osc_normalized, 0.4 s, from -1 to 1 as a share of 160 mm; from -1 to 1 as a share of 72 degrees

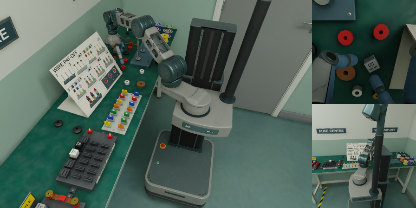R -268 -588 68, 0 0 -100, 72 -70 0, 41, tips 0 -30 158, 124 0 138, 0 30 157, -124 0 138. Base. Camera 905 -32 869, -70 -15 -70, -25 97 5

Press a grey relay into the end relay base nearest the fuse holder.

[0.086, -0.026, -0.167, 0.000, 0.000, 0.098, 0.61, 0.000, 0.032, 0.000, 0.000, 0.000, 0.000, 0.000, -0.031, 0.001, 0.000, 0.000, 0.000, 0.000, 0.000, 0.000]
